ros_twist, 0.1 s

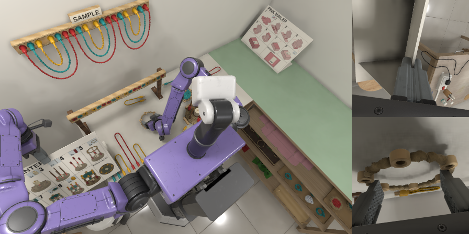R 417 -34 35, 69 -1 -72, 2 100 0, 84. L 384 465 311, -45 2 -89, -89 3 45, 3. Base. Camera -25 215 1096, 31 -33 -89, -59 -80 9

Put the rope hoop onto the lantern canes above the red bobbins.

right_twist: {linear: {x: -0.001, y: -0.001, z: -0.025}, angular: {x: 0.00, y: 0.00, z: 0.00}}
right_gripper: {position: 0.090}
left_twist: {linear: {x: 0.000, y: 0.000, z: 0.000}, angular: {x: 0.00, y: 0.00, z: 0.00}}
left_gripper: {position: 0.000}
cmd_vel: {linear: {x: 0.000, y: 0.000}, angular: {z: 0.00}}
